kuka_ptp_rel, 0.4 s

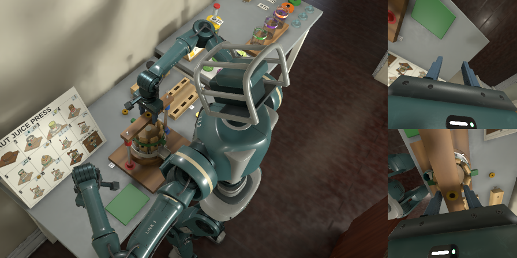R joints 104 9 -96 103 -78 85 2, 362 34 265, 1 -2 -100, 100 0 1, 52. L joints 110 101 -110 129 -93 92 -126, 291 410 215, 2 0 -100, -42 91 0, 46. Torso joints 455. Base. Camera -175 659 1395, 26 -50 -82, -80 -59 11

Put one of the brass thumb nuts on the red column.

R: PTP_REL {A1 0.93, A2 0.09, A3 0.99, A4 -0.28, A5 1.14, A6 1.00, A7 -0.23}
R: GRIP(55.8)
L: PTP_REL {A1 0.01, A2 0.05, A3 0.00, A4 0.03, A5 -0.01, A6 0.00, A7 -0.01}
